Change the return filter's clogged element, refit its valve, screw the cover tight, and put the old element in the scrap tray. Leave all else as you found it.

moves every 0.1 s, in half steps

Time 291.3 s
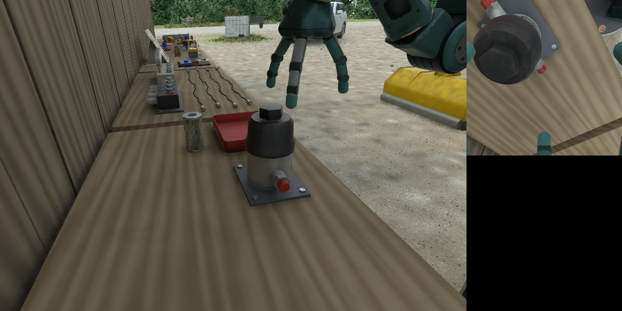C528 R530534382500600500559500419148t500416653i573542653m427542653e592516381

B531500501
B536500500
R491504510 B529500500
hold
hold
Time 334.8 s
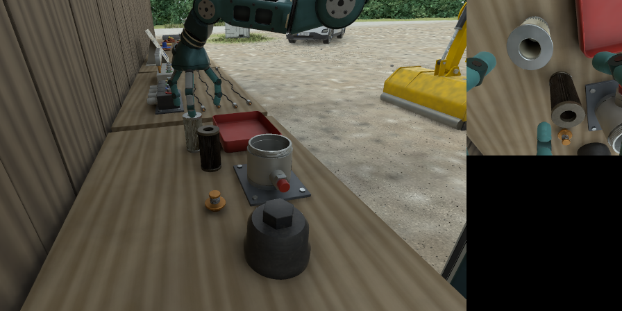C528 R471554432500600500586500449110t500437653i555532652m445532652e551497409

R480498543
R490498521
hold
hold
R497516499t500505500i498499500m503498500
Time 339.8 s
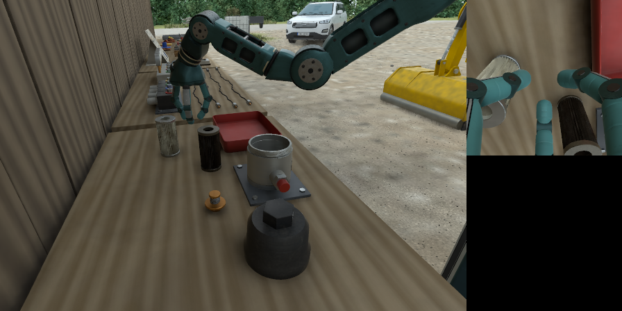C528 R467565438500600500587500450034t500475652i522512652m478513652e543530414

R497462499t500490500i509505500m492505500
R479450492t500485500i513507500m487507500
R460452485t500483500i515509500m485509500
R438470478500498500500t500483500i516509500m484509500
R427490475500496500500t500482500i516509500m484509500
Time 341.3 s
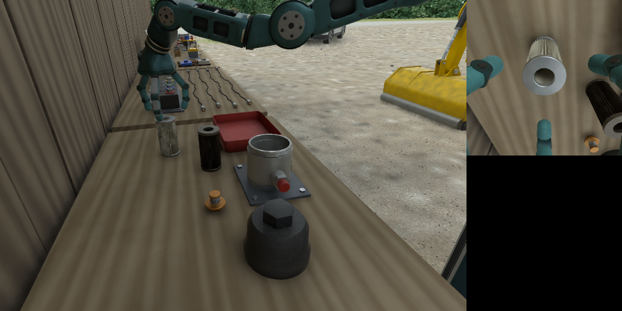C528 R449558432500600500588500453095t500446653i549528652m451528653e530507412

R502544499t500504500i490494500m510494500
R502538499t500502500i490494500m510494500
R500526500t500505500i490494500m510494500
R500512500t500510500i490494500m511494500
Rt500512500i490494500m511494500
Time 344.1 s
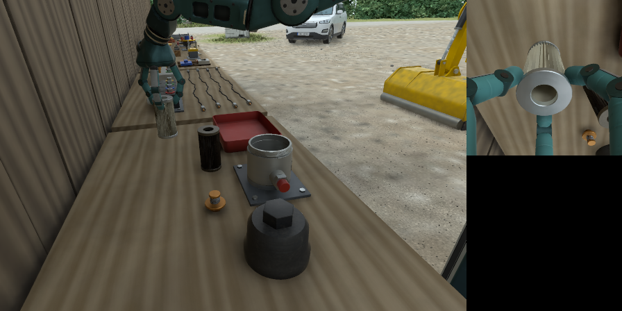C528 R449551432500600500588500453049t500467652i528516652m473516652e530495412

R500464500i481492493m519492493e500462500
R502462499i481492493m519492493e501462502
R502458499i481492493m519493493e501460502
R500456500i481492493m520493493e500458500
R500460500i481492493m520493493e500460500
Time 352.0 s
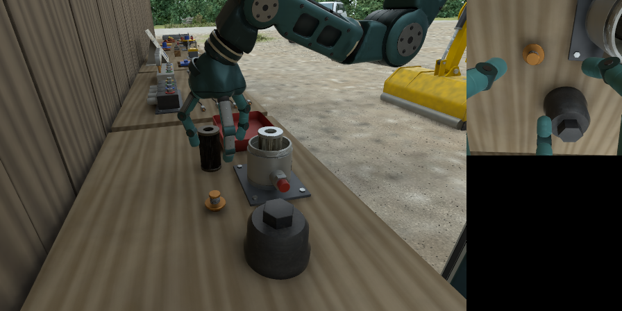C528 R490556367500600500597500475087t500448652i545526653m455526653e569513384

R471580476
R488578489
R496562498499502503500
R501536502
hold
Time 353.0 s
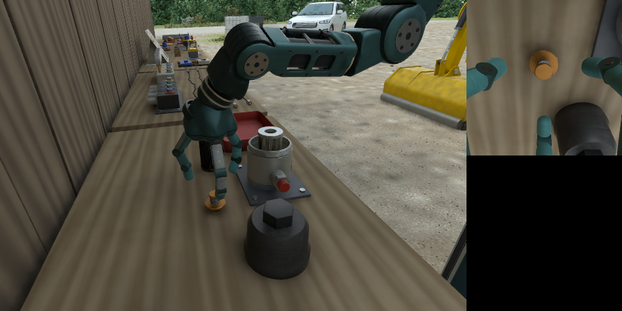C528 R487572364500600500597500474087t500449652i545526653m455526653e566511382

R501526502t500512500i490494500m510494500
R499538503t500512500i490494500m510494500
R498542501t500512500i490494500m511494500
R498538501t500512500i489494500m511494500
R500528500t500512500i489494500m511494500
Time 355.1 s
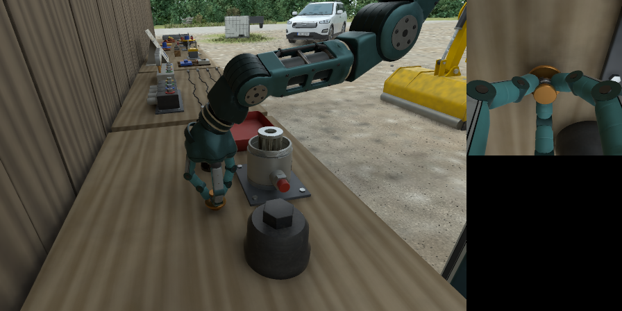C528 R486581365500600500597500474016t500484651i515509651m486508652e565510382

R503420501500498500500
R505404504t500507497i491494495m509494495
R516398514t500508496i489493494m511493494
R529406524t500509495i488492493m512492493
R549426540502502499500t500510495i487491493m513492493
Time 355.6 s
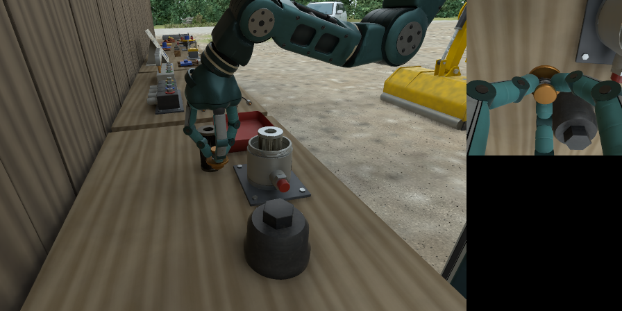C528 R490556367499600500597501475016t500485651i515509651m486508651e569513384

R565442554500506500500i487491492
R575460562499508498500i487491492
R577468565501510497500
R577472565501512497500
R574478560501512497500i487491492
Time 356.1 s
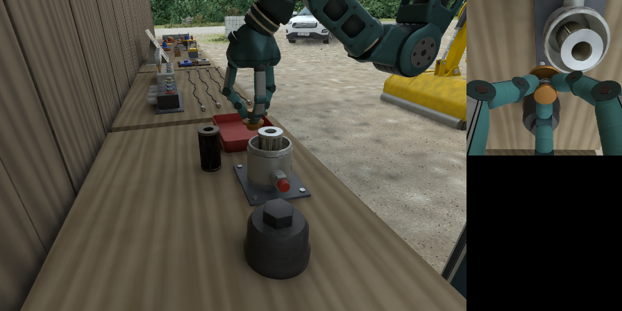C528 R509545383499600499595501468016t500485651i515508651m486508651e582519391

R555498546502508499500i487491492
R534518528502506499500i487491492
R515516512i487491493m512492493
R502506503i487491493m512492493
Ri488491492m512492492
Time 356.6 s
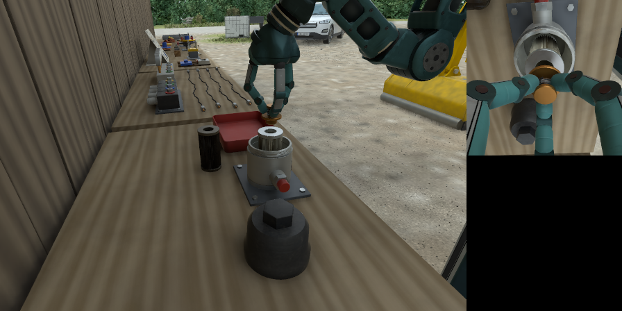C528 R518546390500600500593500463016t500485651i515508651m486508651e590522394

Ri487491492m512492492
Ri487491492m512492492
Ri488491493m512492493
R503500501i488491493m512492493
Ri488491492m512492493
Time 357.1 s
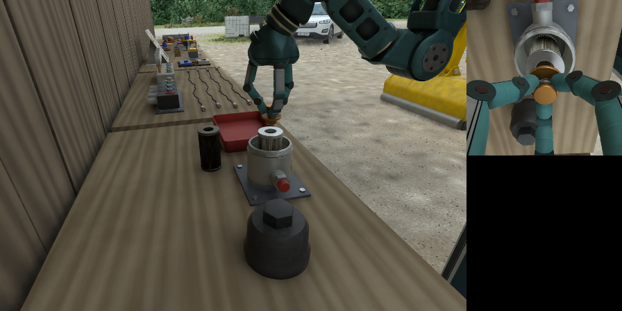C528 R518546390500600500593500463016t500485651i515508651m486508651e590522394

Ri488491492m512492493
Ri488491492m512492493
Ri488491493m512492493
Ri488491493m512492493
R500508500i488491493m512492493
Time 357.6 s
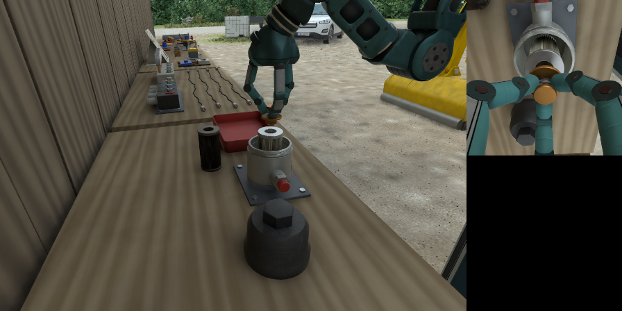C528 R518546390500600500593500463016t500485651i515508651m486508651e590522394

R500520500i488491493m512492493
R500526500i488490493m512492493
R500524500i488490493m512492493
R500520500i488490493m512492493
R500520500i488490493m512492494
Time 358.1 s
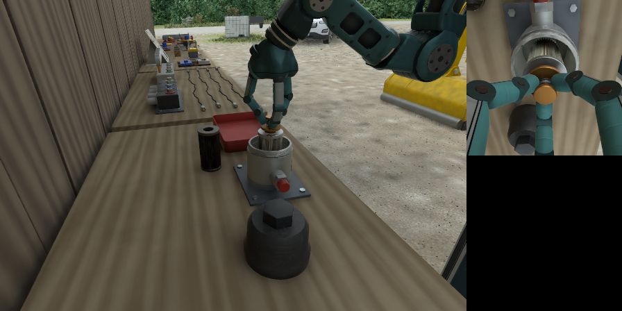C528 R517553390500600500593500463016t500485651i515508651m486508651e593522395

R500516500i488490493m512491494
Ri488490493m512491493
Ri488490493m512491493
Ri488490493m512491493
Ri488490493m512491493
Rt500505498i494495497m506496497
R500502500500498500500t500499500i499500500m501500500
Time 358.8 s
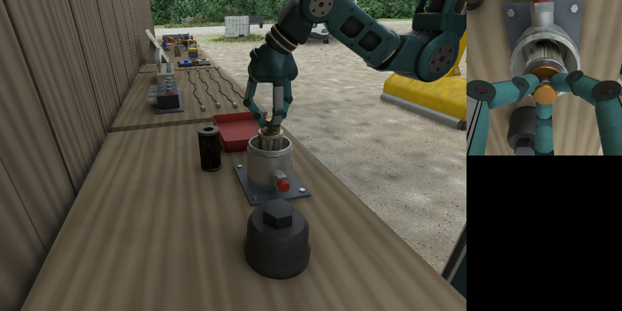C528 R517554390500600500593500463016t500484651i515509651m486508651e594522395

Ri501500500m499500500
R500502500500496500500t500498500i501501500m499501500
Rt500498500i502501500m498501500
R500500500500498500500t500498500i502501500m498501500
R500498500500498500500t500491500i508505500m492505500
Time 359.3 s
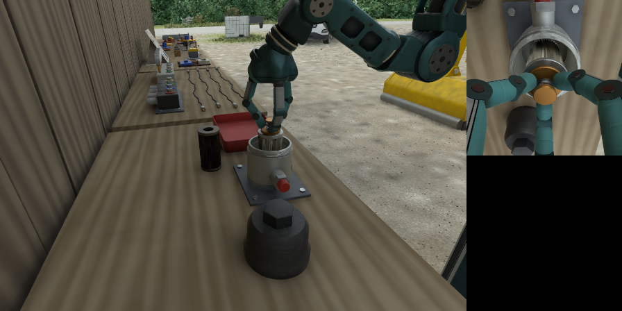C528 R517554390500600500594500466023t500481651i517510652m483510652e594523395

R500498500500496500500t500485501i513508501m487507501
R500484500t500481501i517510501m483510501
R500458500500500500500t500481501i517510501m483510501
R498446478500498500500t500481500i517510500m483510500
R497454443500488500500t500482500i517510500m483510500
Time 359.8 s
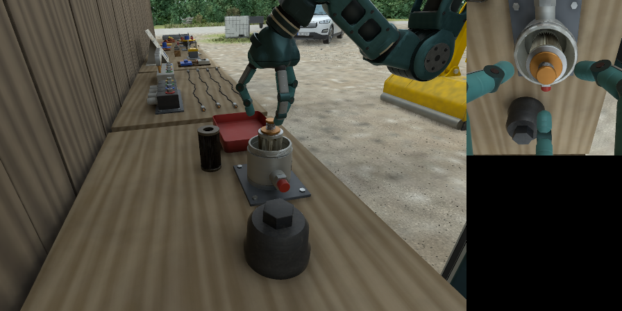C528 R517546387500600500595500469077t500453653i541523653m460523653e591522394

R495472413500478500500t500482500i517510500m483510500
R495492399499474498500t500482500i516509500m483510500
R493504393499474498500t500482500i516509500m484509500
R493506393500476500500t500484500i516509499m484509499
R494508394498478501500t500484500i515509499m485509499
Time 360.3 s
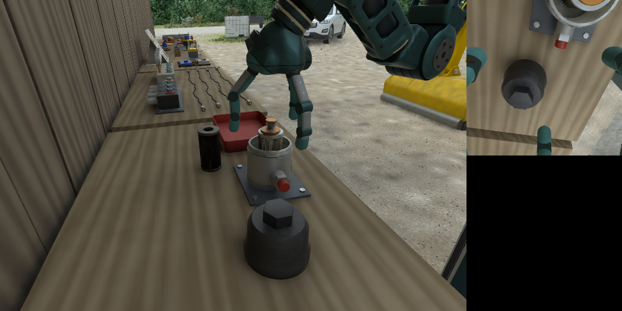C528 R516544359500600501600500492134t500425653i566538653m435537653e584519385

R494508394498478501500t500490500
R493520400498480501500t500492500
R495542411497484499500
R497558436499490498500t500499499
R498556468
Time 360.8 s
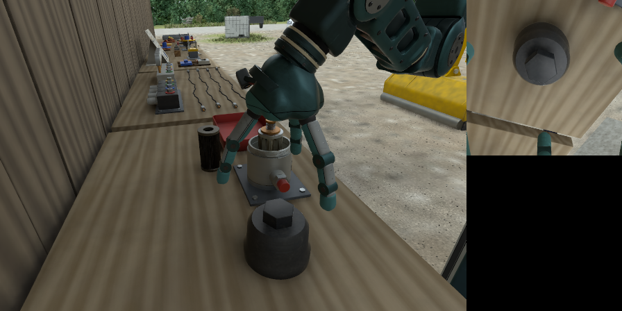C528 R514554336501600501600499506148t500416652i573542652m427542652e581516376

R501542490
R502520499
hold
hold
hold
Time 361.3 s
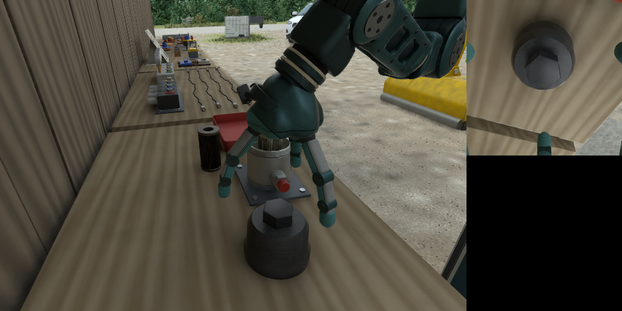C528 R515558336500600500600500506148t500416652i573542652m427542652e582517376

R498518501t500507500i494497500m506497500
R498540501t500513500i490494500m510494500
R498562501t500512500i489494500m511494500
R500574500t500509500i490494500m510494500
R501576502t500506500i490494500m510494500
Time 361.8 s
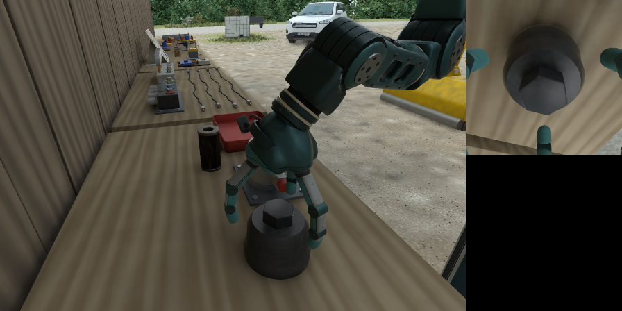C528 R514573336501600500600499506122t500431652i560535652m440534652e583517377

R500568500i489494500m510494500
R500550500t500505500i490494500m510494500
R500532500t500506500i490494500m510494500
R500516500t500508500i489494500m511494500
Rt500509500i501500500m499501500
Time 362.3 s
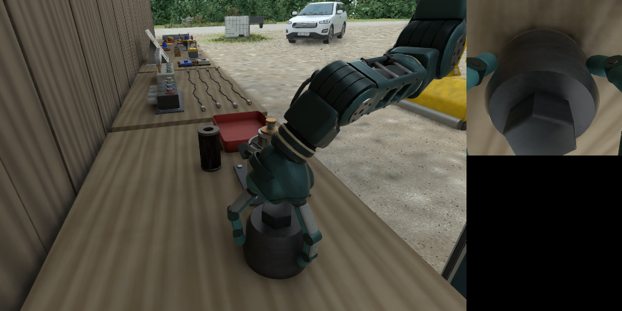C528 R514582336500600500600500506099t500439652i549528652m451528652e583517377

Rt500505500i501501500
Rt500504501i489494500m511494500
Rt500511500i477487497m524486497
Rt500518499i469483494m532482494
Ri471484494m530483494
Ri471484494m529484494
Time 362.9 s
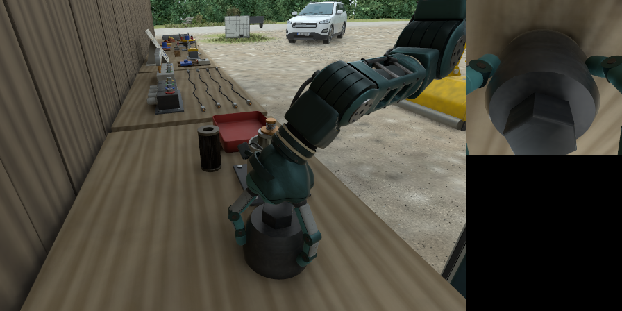C528 R514582336500600500600500506097t500441652i548528652m452528653e583518377

Rt500518499i471484494m529484494
Ri471485494m530484494
Ri471485494m530484494
hold
Ri471485494m530484494
Ri471485494m530484494
Ri471485494m530484494
Ri471485494m530484494
R498484501i471485494m530485494
R498458501i471485494m530485494
R499426498498498501500i471485494m530485494
R500400500500496500500i471486494m530485494
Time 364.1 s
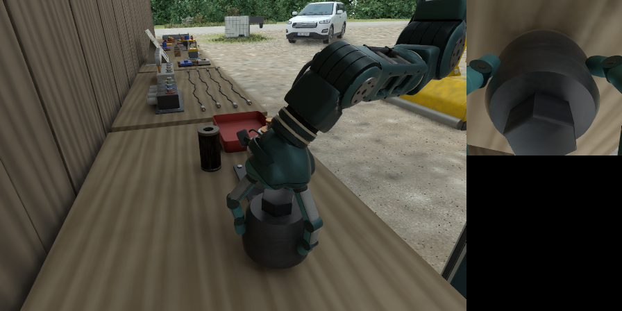C528 R514574336500600500600500506097t500441652i548528652m452528653e584518378

R502390511i471486494m530485494
R501392528500500500500i470486494m530485494
R503408553500506500500i470486494m530485494
R503426579502512499500i470486494m530485494
R506444596502518499500i470486494m530485494
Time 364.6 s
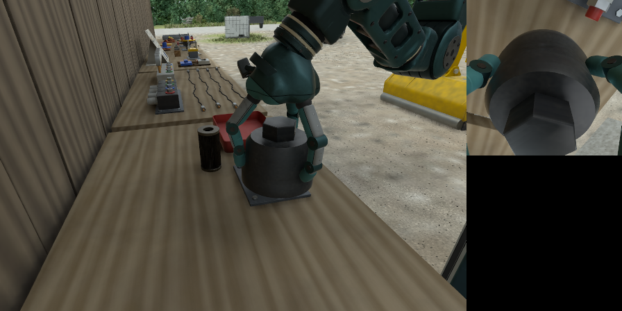C528 R515548346500600500600500503097t500441652i548528652m452528653e583518380

R506454603500522500500i470486494m530485494
R506460606500522500500i470486494m530485494
R507462607502524499500i470486494m530485494
R507468607502526499500i470487494m530485494
R505480608502528499500i470487494m530486494
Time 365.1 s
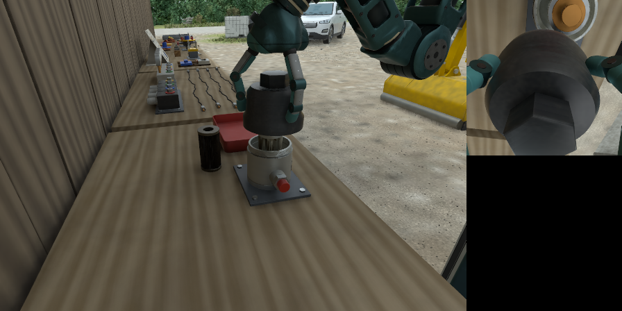C528 R517538374499600499598500482097t500441652i548528652m452528653e584520389

R504510595502524499500i470487494m531486494
R504556569502516499500i470487494m531486494
R503580538i470487494m531486494
R502572515i470487494m531486494
R501548502i470487494m531486494
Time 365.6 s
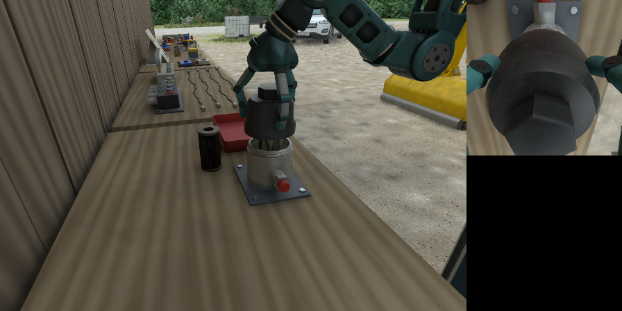C528 R517550390500600500595499470097t500441652i548528652m452528653e592522395

Ri470487494m531486494
R499504498i470487494m531486494
Ri469488494m531486494
Ri469488494m531486494
R502500499i469488494m531486494
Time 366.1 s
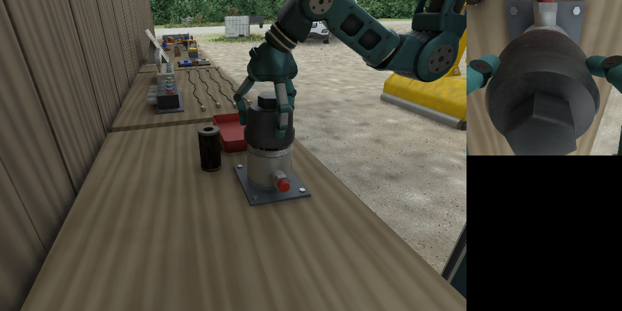C528 R517553390500600500595500470097t500441652i548528652m452528653e594523395

R503506498i469488494m531487494
R504512500i469488494m531487494
R503514501i469488494m531487494
R501514502i469488494m531487494
R501512502i469488494m531487494
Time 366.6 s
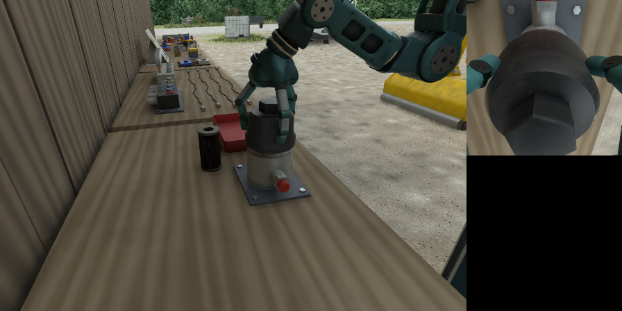C528 R518556390500600500595500470097t500441652i548528652m452528653e595523395

R500510500i469488494m531487494
Ri469488494m531487494
Ri469488494m531487494
Ri469488494m531487494
Ri469488494m531487494
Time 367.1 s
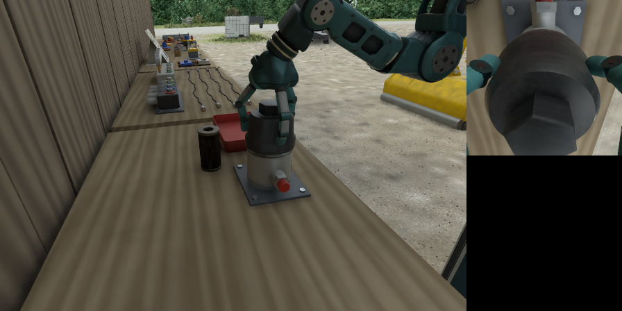C528 R518557390500600500595500470097t500441652i548528652m452528652e596523395

R499504498500516500500i469489494m531487494
R501504497500548500500i469488494m531487494
R499506498500570500500i469489494m532487494
R499506498500578500500i469489494m532487494
R499504498500578500500t500517499i469489494m531488494
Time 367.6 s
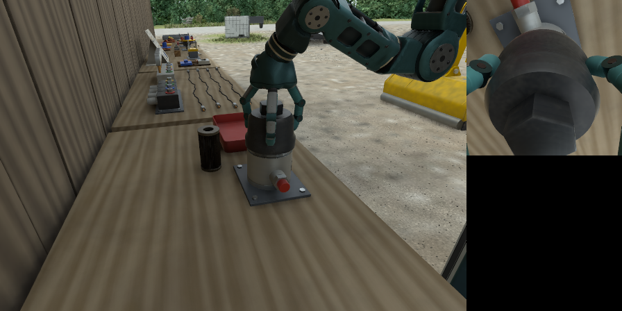C528 R518557390499600500573500432096t500441652i548528652m452528652e591522393

R499504498499578498500i469489494m531487494
R499504498500562500500i469489494m531487494
R499504498500532500500i469489495m532487494
Ri469489495m532487494
Ri469489494m532487493
